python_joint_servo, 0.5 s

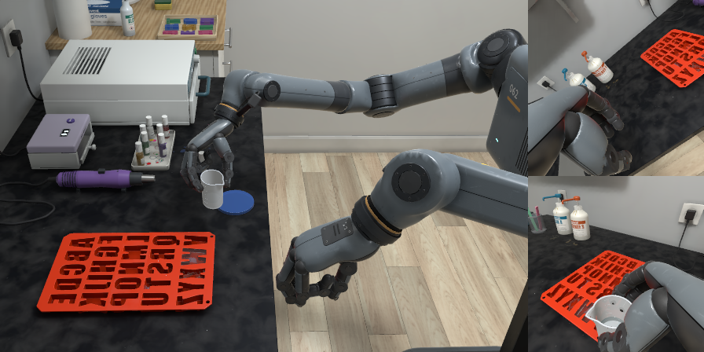R joints 47 34 -27 81 67 -63 27, 706 -89 130, -14 54 -83, 97 25 0, 40, tips 16 17 123, 26 73 125, 6 73 124, -14 43 56. L joints 32 105 -25 127 80 -58 47, 541 333 246, 0 0 -100, -100 0 0, 29, tips 17 -24 123, 26 -70 124, 6 -70 124, -13 -40 67. Torso joints 601. Camera 642 875 808, -4 -82 -57, -100 4 2
right.servo_j([0.812, 0.593, -0.464, 1.421, 1.172, -1.094, 0.479])
right.gripper.move(0.040)
right.move_thumb(0.016, 0.017, 0.123)
right.move_index(0.026, 0.073, 0.125)
right.move_middle(0.006, 0.073, 0.124)
right.move_ring(-0.014, 0.043, 0.056)
left.servo_j([0.567, 1.835, -0.440, 2.223, 1.399, -1.019, 0.824])
left.gripper.move(0.029)
left.move_thumb(0.017, -0.024, 0.123)
left.move_index(0.026, -0.070, 0.124)
left.move_middle(0.006, -0.070, 0.124)
left.move_ring(-0.013, -0.040, 0.067)
torso.move(0.601)

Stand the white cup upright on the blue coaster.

right.servo_j([0.570, 0.748, -0.341, 1.626, 1.201, -1.091, 0.482])
right.gripper.move(0.025)
right.move_thumb(0.018, 0.025, 0.122)
right.move_index(0.026, 0.070, 0.124)
right.move_middle(0.006, 0.069, 0.123)
right.move_ring(-0.013, 0.043, 0.056)
left.servo_j([0.567, 1.833, -0.441, 2.221, 1.397, -1.020, 0.824])
left.move_index(0.025, -0.070, 0.124)
